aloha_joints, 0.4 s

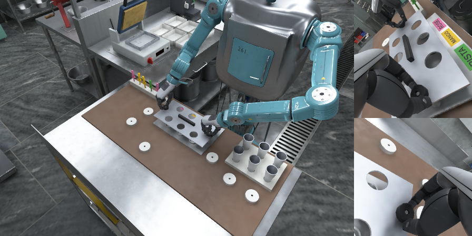R joints 10 28 -21 120 2 -88 46, 434 -258 937, 1 -1 -100, 95 -32 1, 9, tips 8 30 123, 16 63 125, 7 45 63. L joints 80 27 -106 92 88 -32 -18, 436 17 937, 1 0 -100, -18 98 0, 10, tips 23 -30 124, 15 -65 125, 7 -45 63. Torso joints 411. Base. Camera 1056 378 1798, -51 -45 -73, -65 76 -2
[1.401, 0.473, -1.858, 1.607, 1.537, -0.561, -0.317, 0.10, 0.023, -0.030, 0.124, 0.015, -0.065, 0.125, 0.007, -0.045, 0.063, 0.175, 0.483, -0.364, 2.098, 0.039, -1.541, 0.805, 0.09, 0.008, 0.030, 0.123, 0.016, 0.063, 0.125, 0.007, 0.045, 0.063, 0.411, 0.000, 0.000, 0.000]

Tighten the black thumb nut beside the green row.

[1.405, 0.480, -1.868, 1.621, 1.493, -0.545, -0.244, 0.00, 0.010, -0.066, 0.107, 0.022, -0.028, 0.106, 0.007, -0.045, 0.063, 0.177, 0.496, -0.363, 2.095, 0.071, -1.522, 0.779, 0.00, 0.019, 0.065, 0.108, 0.023, 0.027, 0.107, 0.007, 0.045, 0.063, 0.411, 0.000, 0.000, -0.001]
